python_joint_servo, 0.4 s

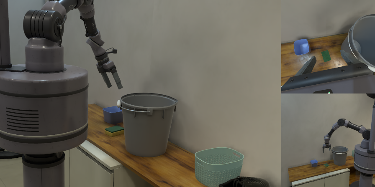R joints 5 63 81 -54 35 -113, 616 -141 691, 19 -37 -91, -69 -71 15, 98. Torso joints 34. Camera -1210 -540 1129, 96 13 -25, 15 -99 5
arm.servo_j([0.081, 1.093, 1.414, -0.936, 0.618, -1.976])
arm.gripper.move(0.098)
torso.move(0.034)

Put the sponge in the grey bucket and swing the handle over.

arm.servo_j([0.119, 1.330, 1.265, -0.865, 0.429, -2.010])
arm.gripper.move(0.094)
